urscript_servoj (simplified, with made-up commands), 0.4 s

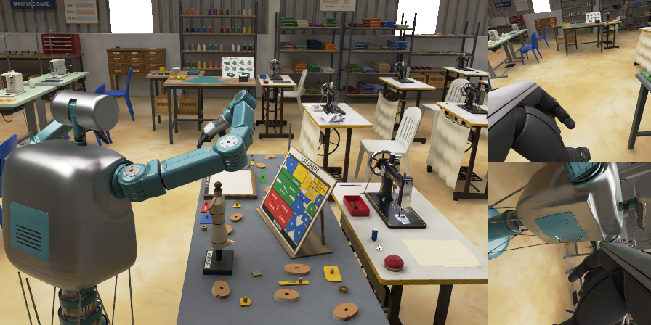R joints 123 53 -89 78 -32 103 64, 467 -249 369, 27 42 -86, -84 54 0, 47, tips 15 4 124, 15 89 126, 6 44 75. L joints 51 63 -13 123 47 -94 91, 538 371 283, 45 -34 -82, -64 -76 -3, 18, tips 15 -24 124, 15 -70 125, 7 -43 74. Torso joints 258. Base. Camera -835 -1121 854, 83 46 -33, 49 -87 1
right: servoj([2.1502, 0.9301, -1.5619, 1.3540, -0.5576, 1.7972, 1.1148])
right: rq_move(130)
right: set_thumb([0.015, 0.004, 0.124])
right: set_index([0.015, 0.089, 0.126])
right: set_middle([0.006, 0.044, 0.075])
left: servoj([0.8896, 1.0982, -0.2334, 2.1454, 0.8173, -1.6328, 1.5905])
left: rq_move(208)
left: set_thumb([0.015, -0.024, 0.124])
left: set_index([0.015, -0.070, 0.125])
left: set_middle([0.007, -0.043, 0.074])
set_torso([0.258])
set_base([0.000, 0.000, 0.0000])

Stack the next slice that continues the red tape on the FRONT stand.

right: servoj([2.0459, 1.0505, -1.5878, 1.4016, -0.6419, 1.8675, 0.9482])
right: set_middle([0.006, 0.044, 0.074])
left: set_middle([0.007, -0.044, 0.074])
set_base([0.000, 0.000, 0.0001])
